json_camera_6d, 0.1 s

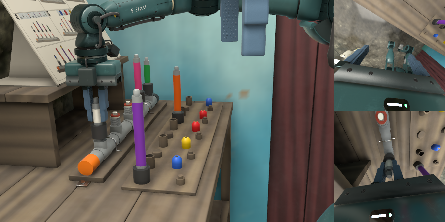R -154 10 827, 4 96 29, 98 1 -17, 19. L 78 -81 401, 4 96 29, -2 -29 96, 110. Base. Camera 365, -4 -96 -29
{"right": {"position": [-0.154, 0.010, 0.827], "rotation": [0.170, -0.295, 0.940, 0.985, 0.014, -0.174], "gripper": 0.019}, "left": {"position": [0.078, -0.081, 0.401], "rotation": [-0.999, 0.042, -0.011, -0.022, -0.293, 0.956], "gripper": 0.110}, "base": [0.000, 0.000, 0.000]}

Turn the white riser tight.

{"right": {"position": [-0.154, 0.010, 0.827], "rotation": [0.240, -0.292, 0.926, 0.970, 0.035, -0.240], "gripper": 0.000}, "left": {"position": [0.079, -0.081, 0.401], "rotation": [-0.999, 0.042, -0.011, -0.022, -0.293, 0.956], "gripper": 0.110}, "base": [0.000, 0.000, 0.000]}
